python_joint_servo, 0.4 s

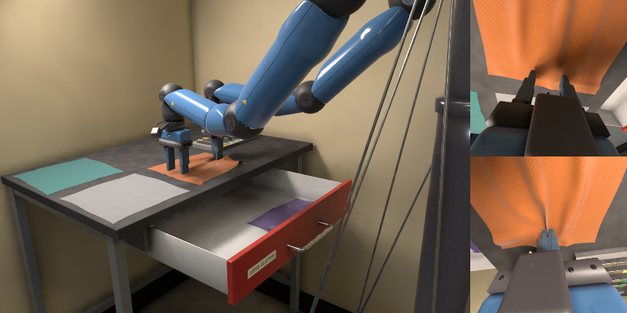R joints -14 38 60 0 -98 -76, 636 -76 813, 0 0 -100, 100 1 0, 2. L joints -10 36 65 0 -101 -79, 634 113 822, 0 0 -100, -100 -1 0, 49. Torso joints 626. Base. Camera -248 903 1210, 61 -74 -29, -78 -63 -3
right.servo_j([-0.248, 0.667, 1.047, -0.003, -1.714, -1.332])
right.gripper.move(0.002)
left.servo_j([-0.183, 0.633, 1.134, -0.001, -1.763, -1.376])
left.gripper.move(0.049)
torso.move(0.626)
base.move(0.000, 0.000, 0.000)

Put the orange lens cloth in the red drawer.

right.servo_j([-0.247, 0.668, 1.041, -0.004, -1.709, -1.332])
right.gripper.move(0.000)
left.servo_j([-0.184, 0.632, 1.118, 0.000, -1.746, -1.375])
left.gripper.move(0.062)
